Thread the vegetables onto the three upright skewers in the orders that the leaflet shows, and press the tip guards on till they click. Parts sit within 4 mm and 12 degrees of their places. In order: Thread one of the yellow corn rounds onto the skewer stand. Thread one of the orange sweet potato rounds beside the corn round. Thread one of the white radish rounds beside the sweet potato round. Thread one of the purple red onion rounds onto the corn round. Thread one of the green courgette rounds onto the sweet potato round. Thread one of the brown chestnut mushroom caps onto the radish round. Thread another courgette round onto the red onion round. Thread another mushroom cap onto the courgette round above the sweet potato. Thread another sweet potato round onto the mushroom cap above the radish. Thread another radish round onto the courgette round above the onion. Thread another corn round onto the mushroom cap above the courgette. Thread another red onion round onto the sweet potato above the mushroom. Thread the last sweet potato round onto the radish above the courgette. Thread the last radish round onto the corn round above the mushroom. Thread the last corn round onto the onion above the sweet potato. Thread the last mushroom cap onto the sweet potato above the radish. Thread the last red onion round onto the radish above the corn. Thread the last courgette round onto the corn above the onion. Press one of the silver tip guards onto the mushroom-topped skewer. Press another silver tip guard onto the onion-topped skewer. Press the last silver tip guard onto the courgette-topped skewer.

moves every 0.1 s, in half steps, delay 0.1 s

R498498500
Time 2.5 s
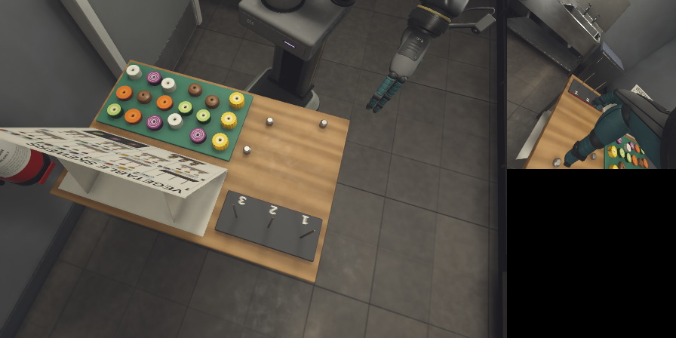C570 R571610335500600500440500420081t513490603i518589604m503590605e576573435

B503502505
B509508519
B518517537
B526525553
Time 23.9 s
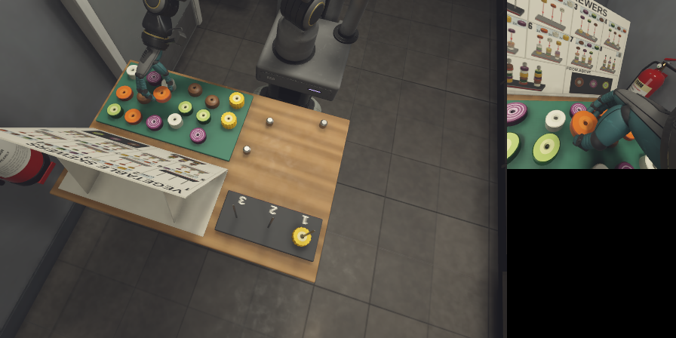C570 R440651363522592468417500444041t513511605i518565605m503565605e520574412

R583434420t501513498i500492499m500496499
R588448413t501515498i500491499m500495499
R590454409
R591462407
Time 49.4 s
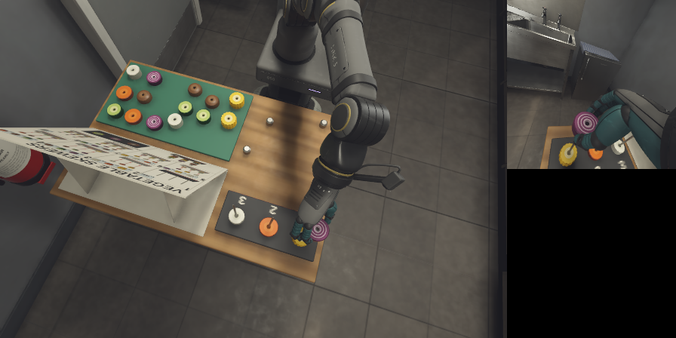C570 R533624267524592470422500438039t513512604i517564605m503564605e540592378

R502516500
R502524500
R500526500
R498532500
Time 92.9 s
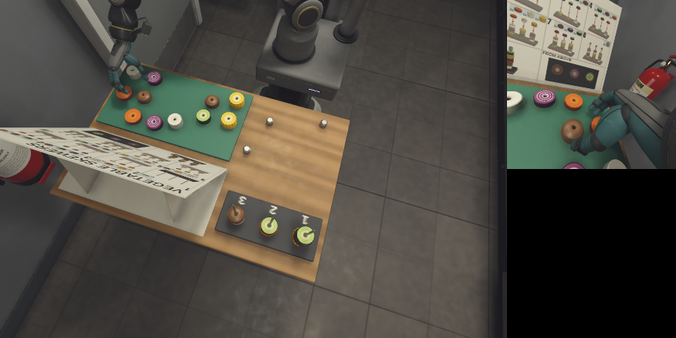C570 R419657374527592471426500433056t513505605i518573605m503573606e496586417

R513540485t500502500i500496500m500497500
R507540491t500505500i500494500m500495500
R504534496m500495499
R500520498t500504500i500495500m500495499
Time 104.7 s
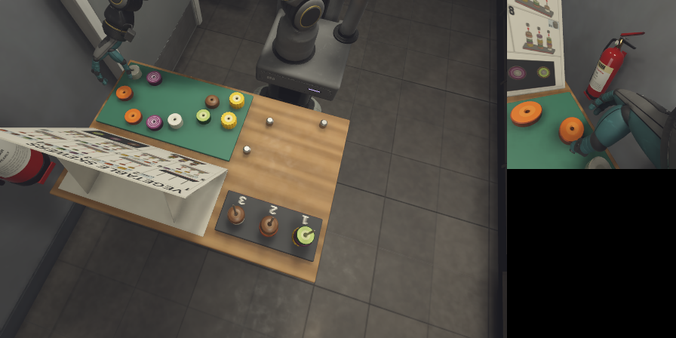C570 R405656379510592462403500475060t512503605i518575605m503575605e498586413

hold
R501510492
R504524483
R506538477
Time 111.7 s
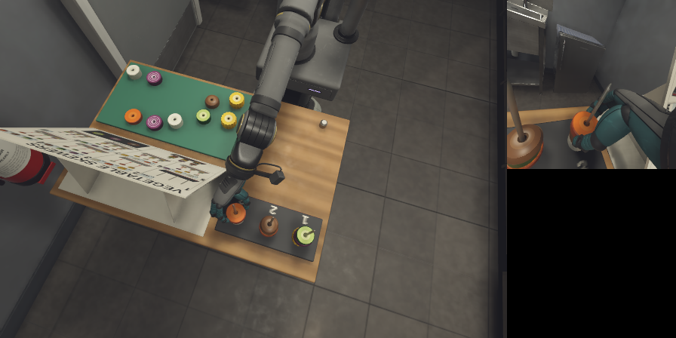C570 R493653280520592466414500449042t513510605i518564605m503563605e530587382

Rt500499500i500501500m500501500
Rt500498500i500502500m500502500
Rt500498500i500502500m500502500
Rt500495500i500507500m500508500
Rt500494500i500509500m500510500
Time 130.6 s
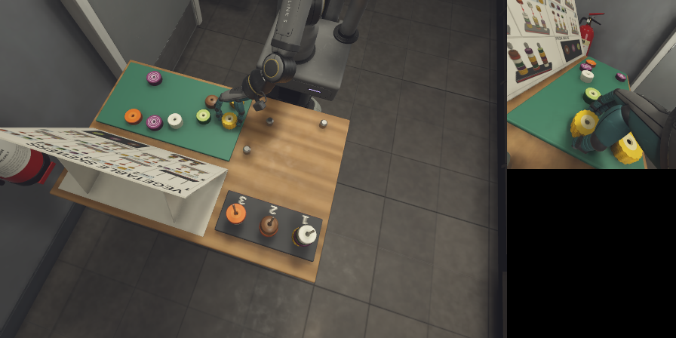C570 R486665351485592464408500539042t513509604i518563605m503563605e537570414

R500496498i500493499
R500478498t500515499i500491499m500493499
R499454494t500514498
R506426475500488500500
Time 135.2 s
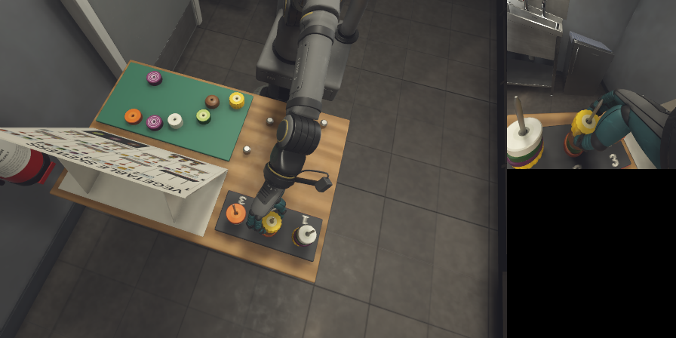C570 R513647273522592468417500444039t512511604i518563605m503562606e537588381

R500510500t500499500i500501500m500501500
Rt500499500i500501500m500501500
Rt500499500i500502500m500502500
Rt500498500i500502500m500502500
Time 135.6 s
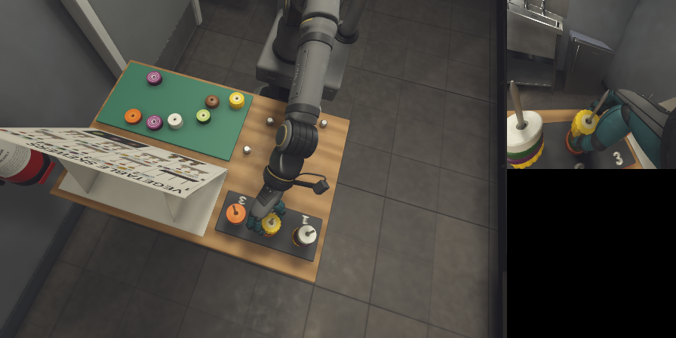C570 R514650273522592468417500444043t512509604i518564606m503564606e537589380

Rt500495500i500507500m500507500
Rt500492500i500510500m500510500
Rt500496500i500508500m500508499
R498494500
R496476504t501501500i500501500
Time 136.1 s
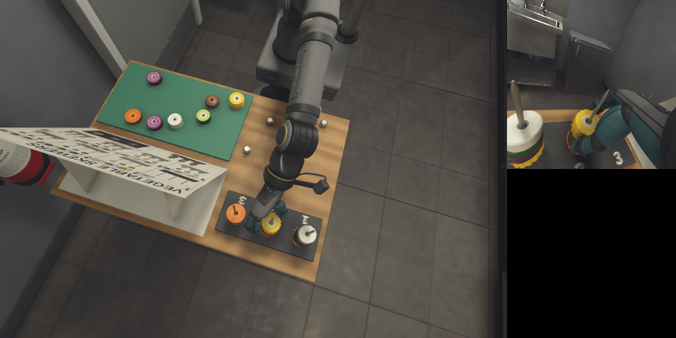C570 R514650273522592468417500444059t512503605i518574606m503573606e537589380

R498456516
R505446552
R506452586m501500500
R484464610
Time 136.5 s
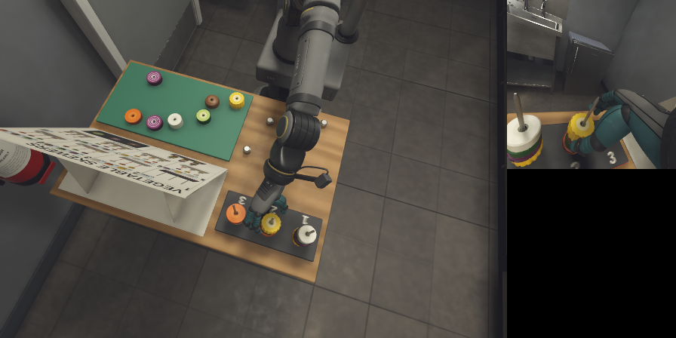C570 R513645275522592468417500444059t513504605i518575606m503575605e537585384

R450478611502502498500
R422488604502504498500
R405494594502504500500
R394496585502506500500
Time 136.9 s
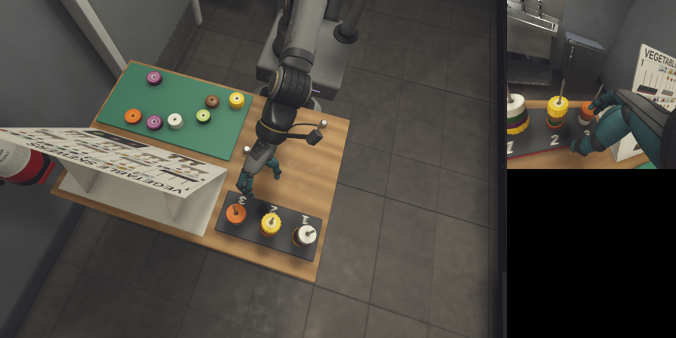C570 R508639296522592467417500444059t513504605i518575606m504575605e537575401

R389498579502506500500
R387498577500506500500
R387500577500506500500
R391502579
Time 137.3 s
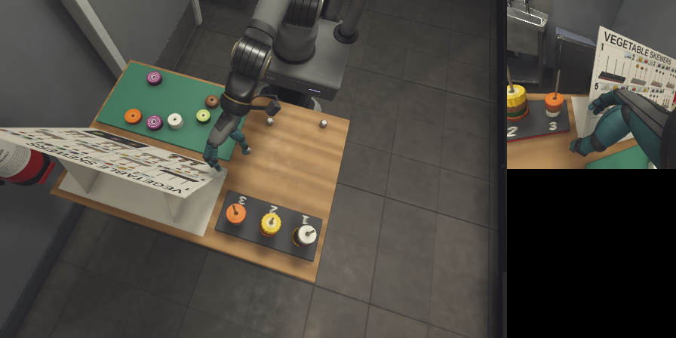C570 R489638311521592466415500447059t513504605i518575606m504575605e533572409

R393504583502506500500
R398506588
R405508594500506500500
R411512599500506500500
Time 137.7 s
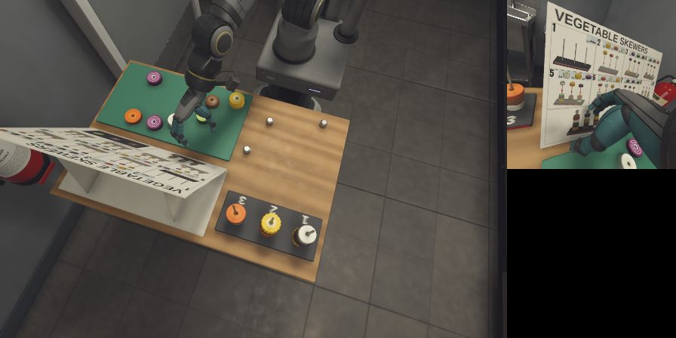C570 R469639326520592466413500450059t513504605i518575606m504575605e530571413

R416514605500506502500
R422516608502504502500
R428520611502504500500
R435522615500506500500
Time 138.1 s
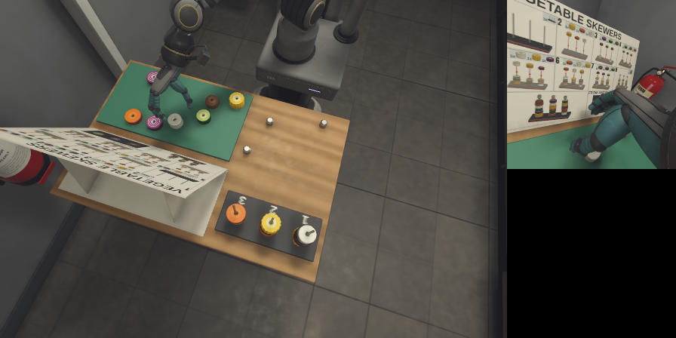C570 R454641344518592465412500453059t513504605i518575606m504575605e527571417

R439526616500506500500
R439528616500506500500
R436532613502504500500
R434534611502506500500
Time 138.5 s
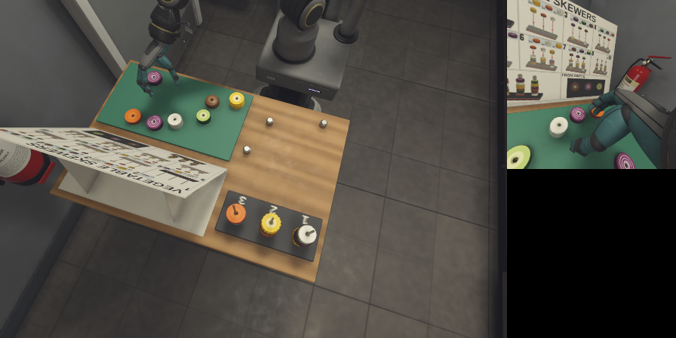C570 R443645365517592464410500456059t513504605i518575606m504575605e524571419

R434538605
R437538594500506500500
R445536576
R459526552
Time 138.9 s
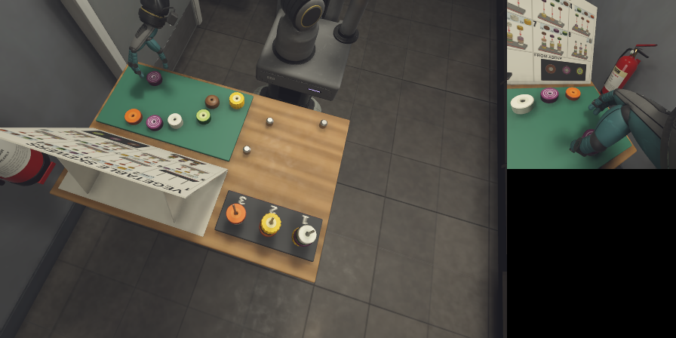C570 R431652384517592464409500459059t513504605i518575606m504575605e516574420

R473518533
R487510515
R494504505
hold
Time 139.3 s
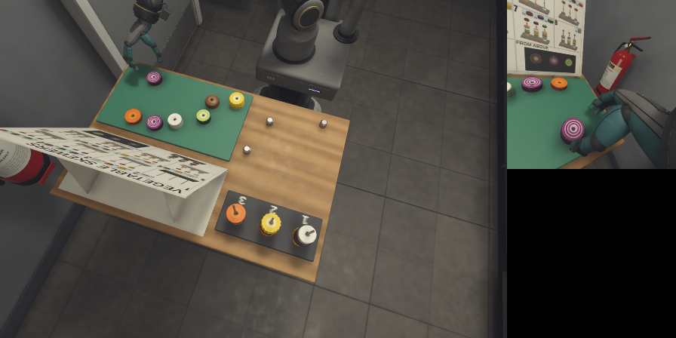C570 R426656392516592464408500460059t513504605i518575606m504575605e510577420

hold
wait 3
R502500496
hold
hold
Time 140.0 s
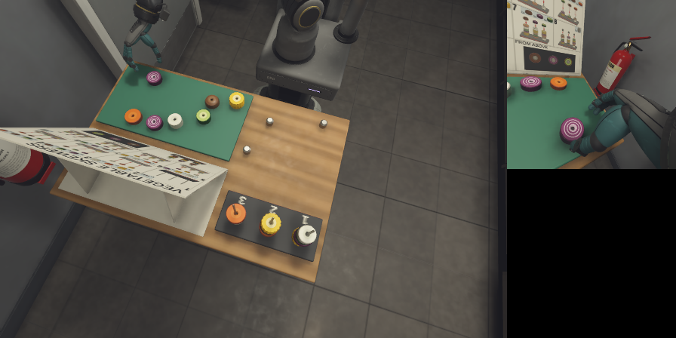C570 R425656392516592464408500460059t513504605i518575606m504575605e510577420

hold
R503510492
R506524483
R508536479
R508542481t500503500i500499500m500497500
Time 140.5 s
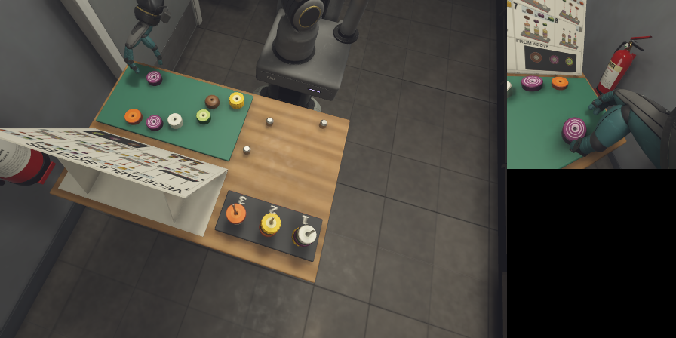C570 R426658391516592464408500460059t513504605i518575606m504575605e509577420

R505538487t500505500i500497500m500495500
R503532494m500495500
R500520498t500504500i500497500m500495500
Rt500504500i500497500m500495500
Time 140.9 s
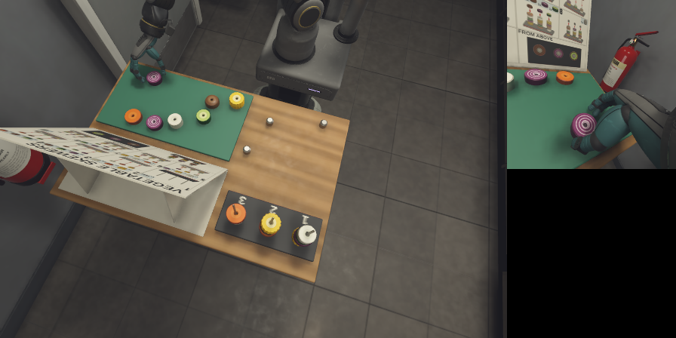C570 R427665388516592464408500460052t513507605i518573606m504570605e507578419

Rt500504500i500497500m500495500
Rt500504500i500496500m500495500
Rt500499500i500496500m499500500
Ri500496500
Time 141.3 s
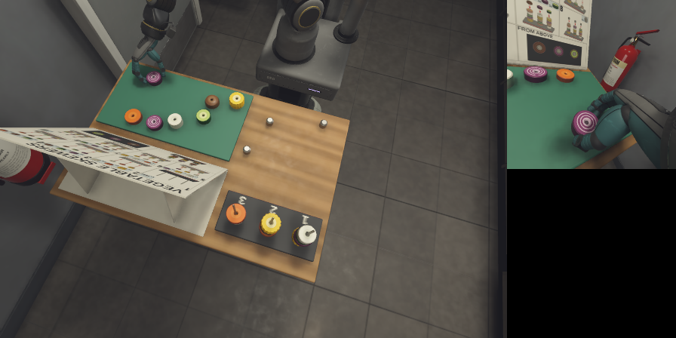C570 R427666388516592464408500460044t513511605i518569606m504566605e506579419

Ri500495500m500501500
Ri500494500
Rt500501500i500499500
R500496498t500507499i500497499m500498499
R502478498t500513499i499494499m500496500
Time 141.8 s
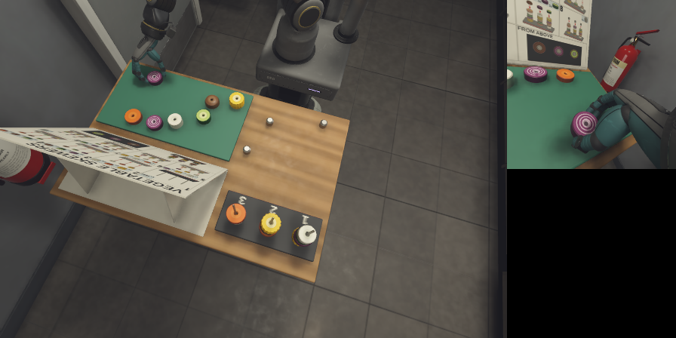C570 R427666388516592464408500460044t513509605i518564606m504566605e506579419

R503456494t501515498i499491498m500495499
R518432476
R536420454500498500500t501514498i500489498m500495499
R558422430
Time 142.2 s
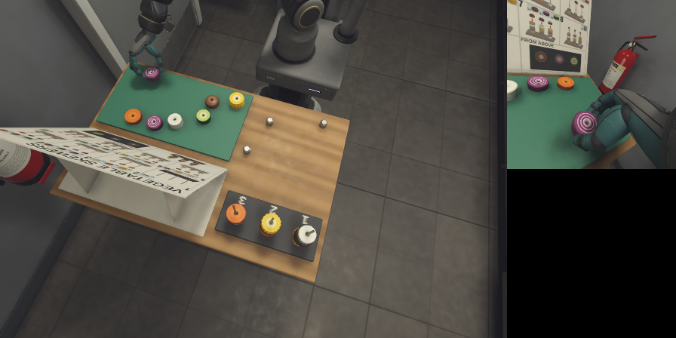C570 R429658386516592464408500460040t513512604i518564605m503564605e510577419

R568434417500496500500
R576448408500496500500
R577456406
R579460404500496500500
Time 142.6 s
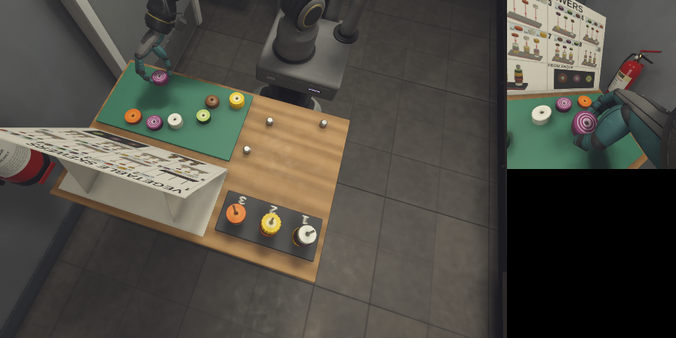C570 R441646371516592464409500458039t513512604i518563605m503564605e523572420

R579464404500496500500
R579468402500496498500
R579468402500496498500
R579468402500496498500
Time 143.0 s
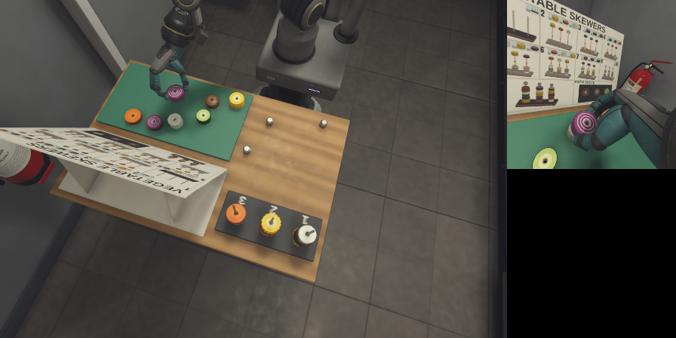C570 R453640356517592465410500456039t513512604i518563605m503564605e531570422

R579466402500496500500
R579468402
R579468402500496500500
R579468402
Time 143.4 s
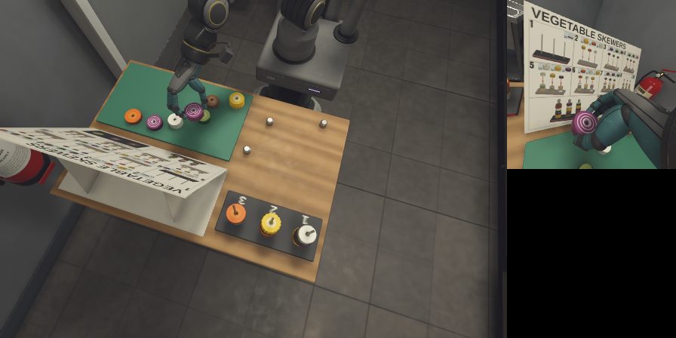C570 R470634336518592466411500454039t513512604i518563605m503564605e534570422

R577468400498496498500
R573470399
R570472395498498500500
R566474391500496500500
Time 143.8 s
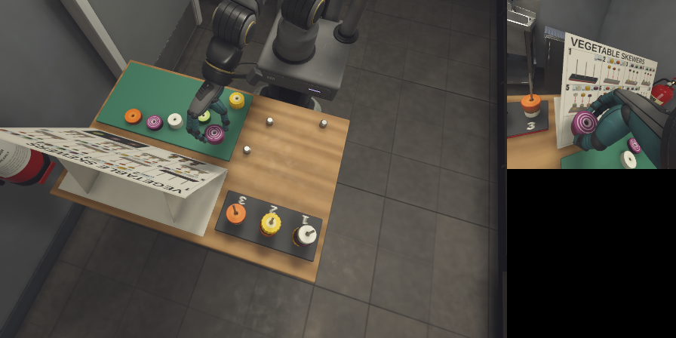C570 R483628318519592466412500452039t513512604i518563605m503564605e533570417

R560474388
R547478385
R535482382498498500500
R518490390
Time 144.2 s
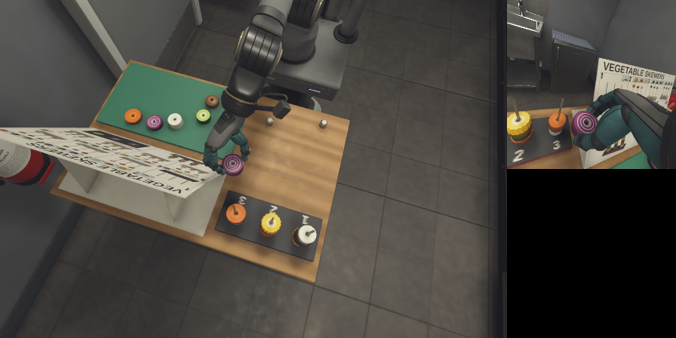C570 R493624298520592467413501451039t513512604i518563605m503564605e530574405

R501498405498496500500
R490502433
R484502457
R488500481
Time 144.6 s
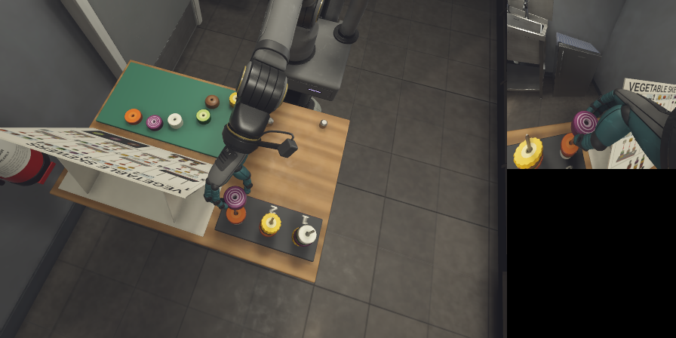C570 R494624282520592467414500449039t513512604i518563605m503564605e526582390

R493500493
hold
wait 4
R498498502
R498498504
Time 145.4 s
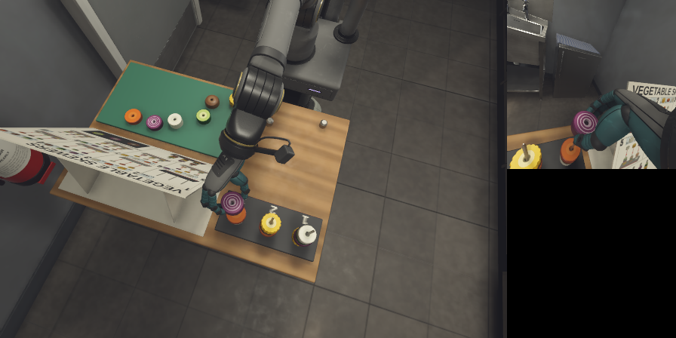C570 R493624280520592466414500449039t513512604i518563605m503564605e525585387

hold
hold
hold
R500508500
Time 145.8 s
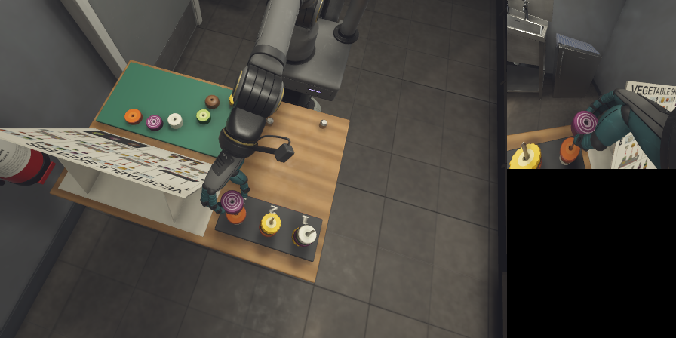C570 R493624280520592466414500449039t513512604i518563605m503564605e525584388

R502518500
R502526500
R500528500
R498532500500502500500
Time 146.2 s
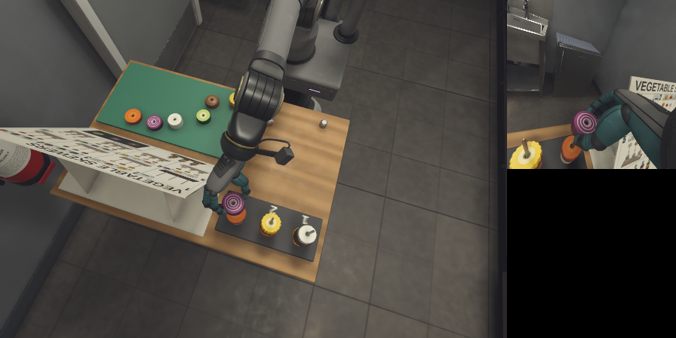C570 R493627280520592466414500449039t513512604i518563605m503564605e525584388

R498542500
R500560500
R500576500
R500578500t502514498i499490498m500495498
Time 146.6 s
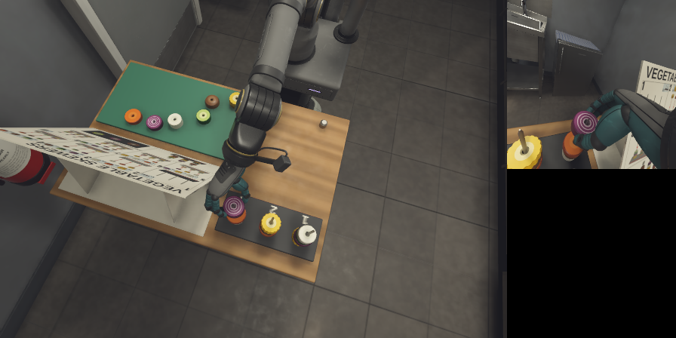C570 R493636280520592466414500450039t513512604i518563605m503564605e526585387

R498570500
R500554500
R500538502t501511499i500493499m500497500
R500520500t500504500i500498500m500499500
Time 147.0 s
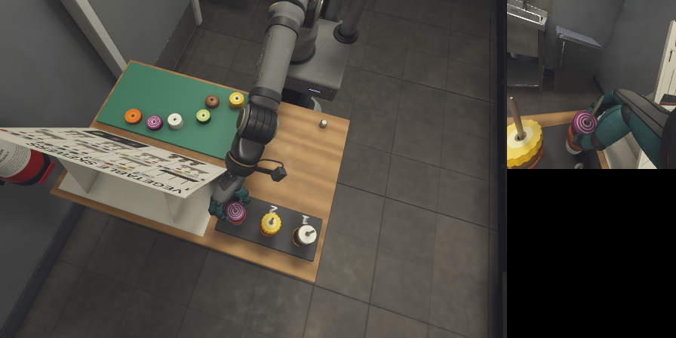C570 R493648280520592466414500450039t514512604i518563605m503563604e526586385

R498510500t500499500i500501500m500501500
Rt500499500i500501500m500501500
Rt500498500i500502500m500502500
Rt500498500i500502500m500503500
Rt500495500i500507500m500506500
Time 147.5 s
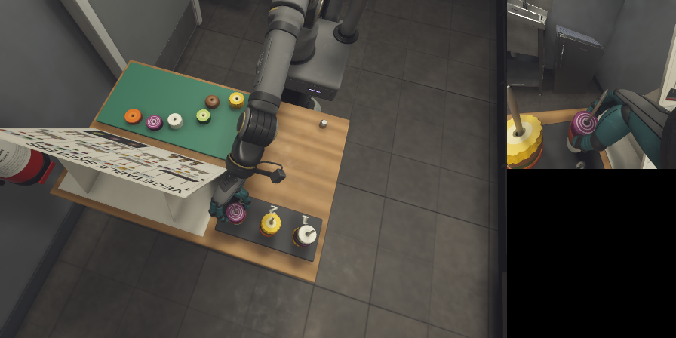C570 R493650280520592466414500450044t513509605i518566605m503565605e526587384

Rt500494500i500508500m500508500
Rt499496500i500507500
Rm500504501
R500494502
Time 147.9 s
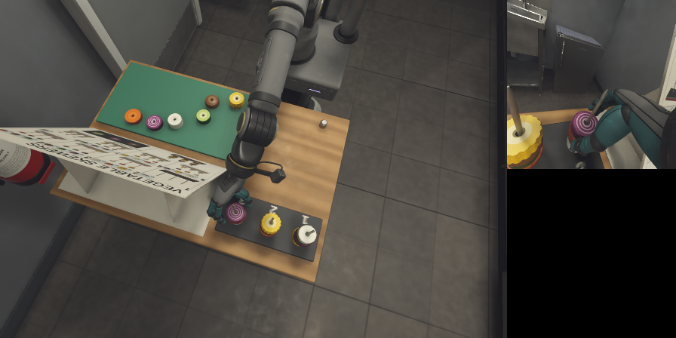C570 R493650280520592466414500450057t513504605i518574606m503573605e526587384

R500478502
R503458512
R512446541
R523446576t500499500i500501500m501501500
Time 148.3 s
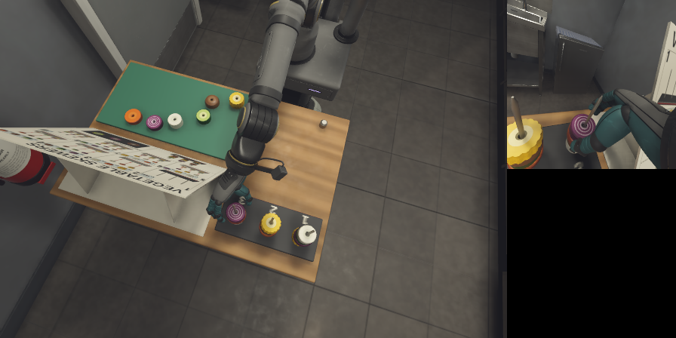C570 R493646281520592466414500450059t513504605i518575606m503574606e526586386

R530454604
R531464616
R523472618
R505478616
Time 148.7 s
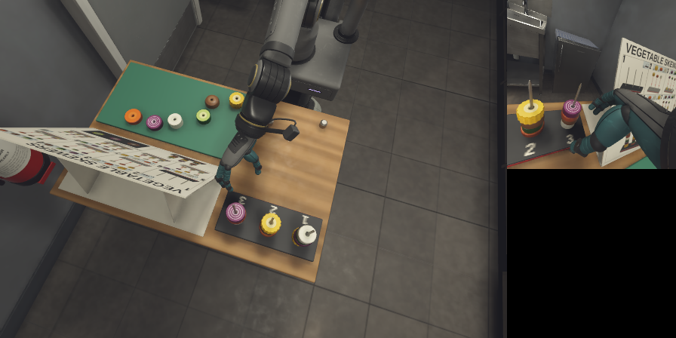C570 R499637299519592465414499450060t513503605i518575606m504575606e531575401

R468488608502502500500
R433498595
R405506581502504500500
R394510570502504500500
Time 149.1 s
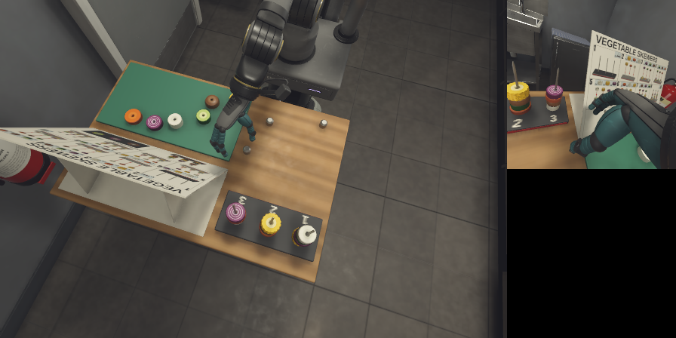C570 R493635318519592465413499450060t513503605i518575606m504575606e535570417

R390512563502504500500
R387514559502504500500
R385516555
R385516553500504500500
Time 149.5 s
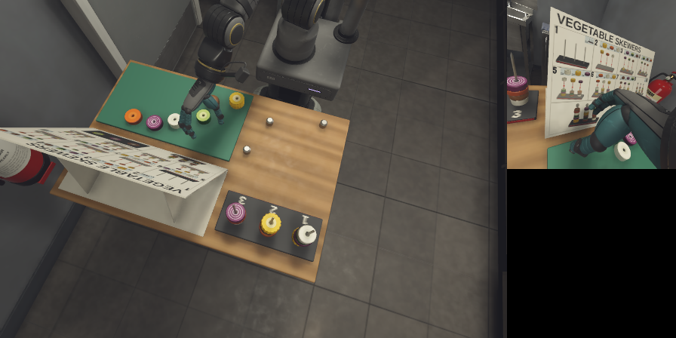C570 R476637328519592465412500452060t513503605i518575606m504575606e533570419

R385518553500504500500
R387520553
R387524553500504502500
R387526553
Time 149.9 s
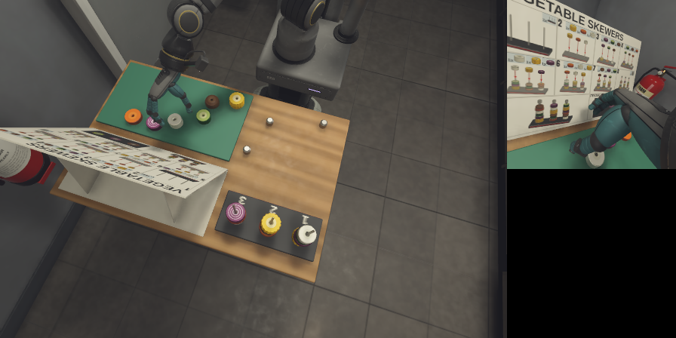C570 R453641339518592465411501454060t513503605i518575606m504575606e526572415

R389530553500504502500
R390532551500504500500
R392538551500504500500
R394542548500504500500
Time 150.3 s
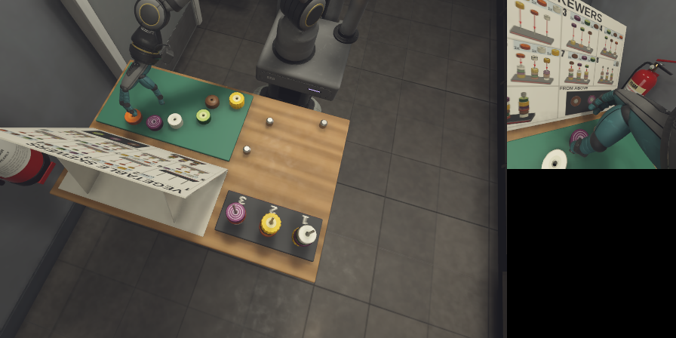C570 R435646348517592465410500456060t513503605i518575606m504575606e515576411

R410544543
R427542533
R450532523e457528508
R469522515e473520509
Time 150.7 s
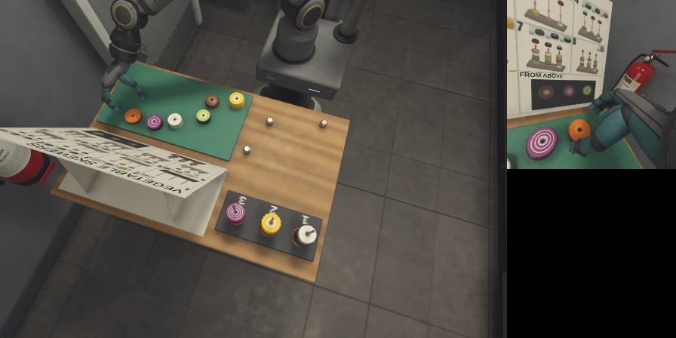C570 R417654357517592465409501458060t513503605i518575606m504575606e502584410

R485510508500502502500
hold
R500500498
hold
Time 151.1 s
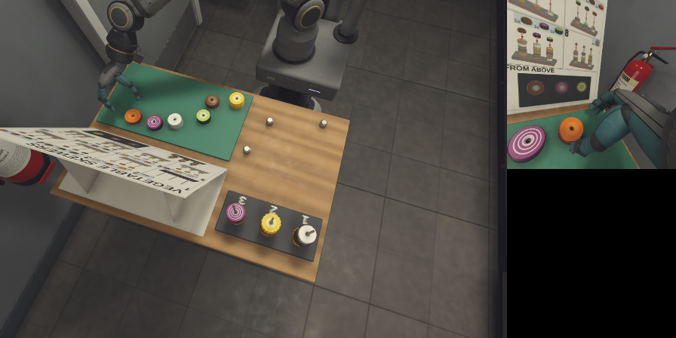C570 R414656358516592465409500458060t513503605i518575606m504575606e499586411

hold
hold
hold
R500500498
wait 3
R505512491
R508524483
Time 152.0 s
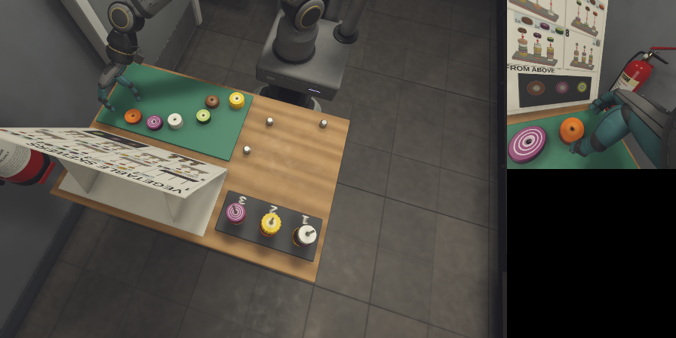C570 R414656358516592465409500458060t513503605i518575606m504575606e499586411

R510536479
R508540481t500502500i500498500m500497500
R505538487t500505500i500496500m500495500
R503532494i500496500
